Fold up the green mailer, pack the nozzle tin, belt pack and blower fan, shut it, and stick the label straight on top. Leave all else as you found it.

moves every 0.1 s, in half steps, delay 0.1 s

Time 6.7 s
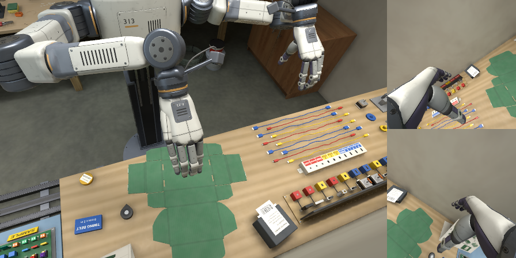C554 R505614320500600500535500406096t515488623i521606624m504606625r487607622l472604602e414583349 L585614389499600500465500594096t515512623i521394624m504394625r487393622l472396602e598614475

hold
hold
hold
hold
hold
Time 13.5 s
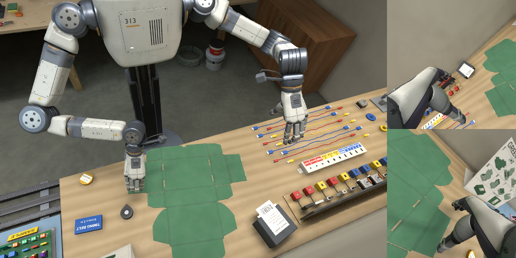C554 R459723351485597519513521403096t515488623i521606624m504606625r487607622l472604602e380663374 L583658365503599510475492596096t515512623i521394624m504394625r487393622l472396602e592640458

L442702482510510496500e426614495
L436692500510510496500e421606505
L436668512510510496500e422590511
L442642520510508496500e430574516
L449610520508506497500e444556516
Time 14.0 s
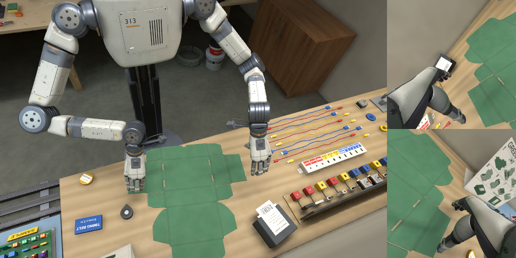C554 R459723351485597519513521403096t515488623i521606624m504606625r487607622l472604602e380664374 L568709362507598519484482597096t515512623i521394624m504394625r487393622l472396602e570670458

L462574519505504497500e461536513
L479538511e478518509
L493514504500502500500
L500502500
hold
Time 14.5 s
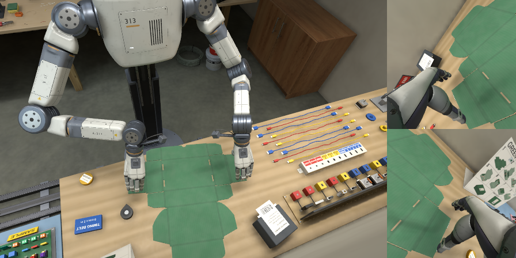C554 R459723351485597519513521403096t515488623i521606624m504606625r487607622l472604602e380664374 L561723365509597522487479597096t515512623i521394624m504394625r487393622l472396602e565674460

hold
R500536500 L500536500
R502572499500498500500 L503572501
R501590502 L501590502502500499500
R503576501 L502576499
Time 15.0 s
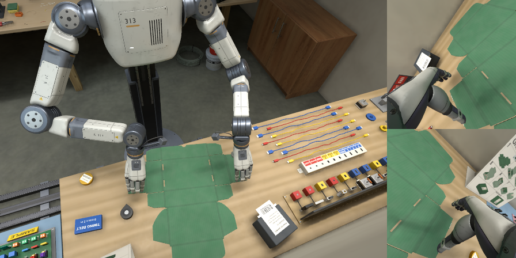C554 R459731351485597519514521403096t515488623i521606624m504606625r487607622l472604602e381667377 L562731365509597522487479597096t515512623i521394624m504394625r487393622l472396602e562676460

R501560502 L500560500
R501546502 L499546503
R505528511498500501500e511508502 L491528513
R507512519498498501500 L481512522500498500500
R501504528501494502500 L475504539500494500500
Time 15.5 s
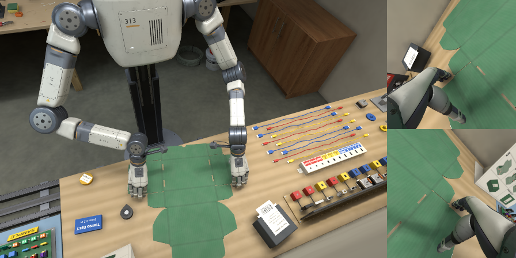C554 R460743351485597518514520403096t515488623i521606624m503607625r487607622l472604602e383670379 L561743366510597522487479597096t515512623i521394624m504393625r487393622l472396602e560678460

R491504527503490501500 L474502557501490502500
R482504528503486501500m502497501 L470502573501488502500m501502501
R477504531503484501500m501496501 L467502582503486501500
R476504534504484500500m501495501 L465502583503484501500m501502501
R478504533504486500500m501495502 L468504580503484501500m501503501
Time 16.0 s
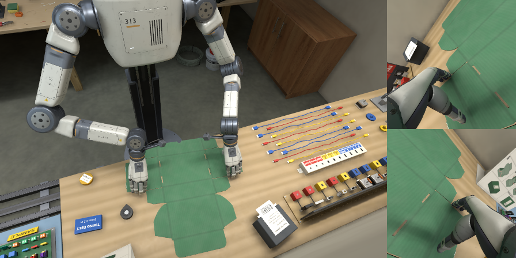C554 R458743357483597516522519404096t515488623i521606624m504609624r487607622l472604602e380669380 L555743379508597522479480596096t515512623i521393624m504392625r487393622l472396602e558680473

R480504532503486501500m500495502 L466504578503486501500
R479504530503486501500m500495502 L465504576503486501500i501501501
R482504528504486502500m500494501 L468504570503486501500m500503500
R486504526504488502500 L474504559503488501500i501502501
R488504519504492502500 L479502546504492502500
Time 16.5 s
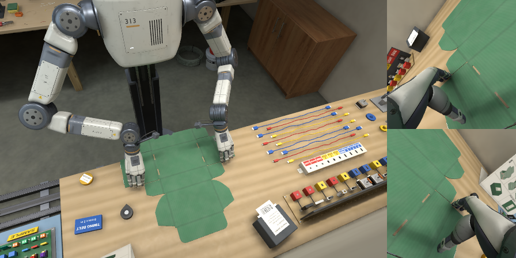C554 R453743364481597513534519408096t515488623i521606624m504606625r487607622l472604602e373667382 L546743398505597522466481592096t515512623i521395624m505394625r487393622l472396602e553680492

R491504515503494501500i501499500 L487502532
L492502517503498501500m499500500
R497498502504498500500 L497496507t500495501i500506501m499507500r500506500l500504502
R494462487508502497500e487476482 L498462501500502500500t500489501i500512501m500512500r500512500l500509505
R492426472512506493500e474458474 L493428497495506503500t500486501i500514501m500512500r500512500l500508504
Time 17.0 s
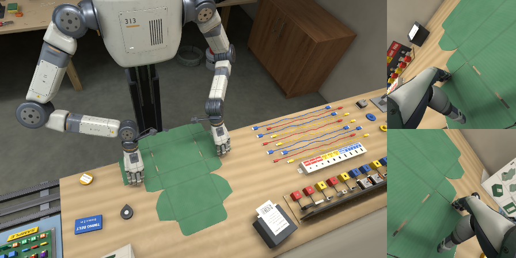C554 R452743366481597513537520409096t515488623i521605624m504605625r487607622l472604602e371667382 L544743404504597523463480591096t515511623i521395625m504396625r488394622l472397603e552679495

R494420464518512487500m500502500 L463428505486514504500t500487500i500512500m500512500r500512500l500506503
R495442465526518481500i499501500m500503499 L424456518478520507500t500488500i500512500m500512500r500512500l501508503
R497460469530520476500 L397480527473524505500t500487500i500512500m500512500r500512500l501508503e479484561
R495468470530522476500 L391490529471522507500t500487500i500512500m500512500r500512500l500510502e468488558
R496476472530520476500m500501500 L389504527475520506500t500489500i500512500m500512500r500512500l500513500
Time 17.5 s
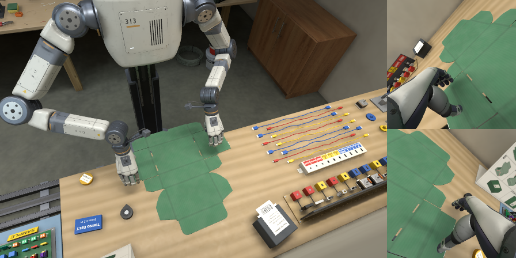C554 R451728360495595530531530410096t515488623i521606624m504605625r487607622l472604602e364657378 L532730406503600509475492597059t515491624i521417625m504416625r488415622l473410609e553676503

R498478471530520476500 L388514526481516503500t500490500i500512500m500512500r500512500
R498478471530520476500 L390522525484512501500t500491500i500512500m500512500r500512500l500509499
R497480473528522477500 L390528525486510500500t500491500i500513500m500512500r500512500l500512500
R497480473528522477500 L390530525487510499500t500490500i500511500m500511500r500512500l500513500
R498482475530522476500 L398528522487510499500t500490500i500506500m500505500r500505500l500512500
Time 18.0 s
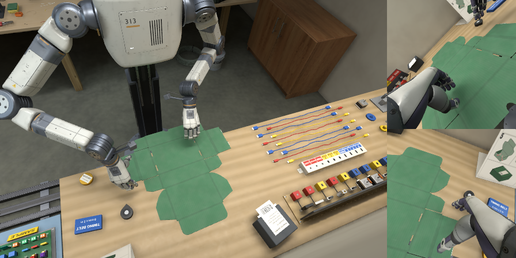C554 R452721353523581553522549416096t515488623i521606624m504606625r487607622l472604602e358652378 L502734412501600491489509599021t515474624i521437626m504437626r488435622l472429609e532677516

R497484473529522475500 L433518514t500497500m500501500r500505500l500507500
R500486474529520475500 Lt501490497i500507498m500504499l500505500e486500504
R500488474530520476500 Lt500496500i500501500m500502500
R503490475530520476500 L504502500500502500500t501488497i499507498m500503499
R504496476528522477500 Lt502479491i499511495m500506497
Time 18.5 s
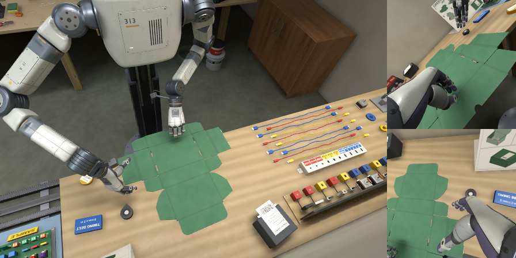C554 R452717347548559565520565426096t515488623i521606624m504606625r487607622l472604602e357651379 L491737414501599486493514599004t516463624i521445625m504443625r488442622l472440609e526677518

R504498476530522476500 L500500500t499502501i500498500m500500501
R504502476531520478500 Lm500498501
R504506476531520478500
R507512477531520478500
R508516476529522479500
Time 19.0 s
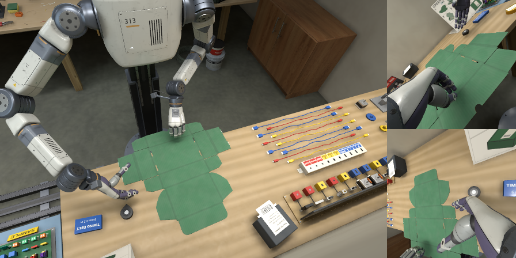C554 R454716342567533566522577440096t515488623i521606624m504606625r487607622l472604602e360656381 L491737414501599486493514599004t515462624i521443625m504443625r488442622l472440609e527677518

R510518475529520479500
R511524476531520478500
R513526475531520478500
R514528477531522478500
R514528477531522478500
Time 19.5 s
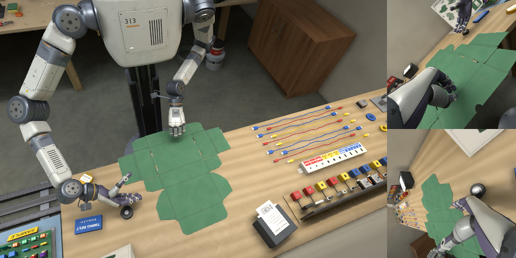C554 R457719335581503558528586457096t515488623i521606624m504606625r487607622l472604602e368665382 L491737414501599486493514599005t515463624i521443625m504442625r488442622l472440609e527677518

R513526480529520479500
R509516487518512487500
hold
hold
hold
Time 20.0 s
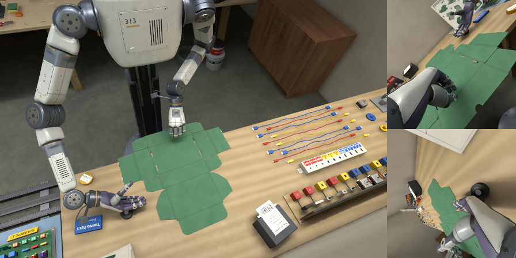C554 R459723331587481546535588469096t515488623i521606624m504606625r487607622l472604602e378671383 L491737414501599486493514599005t515463624i521443625m504442625r488442622l472440609e527677518

hold
L503526493500498500500
L504550488500496500500
L504550488
L501532494
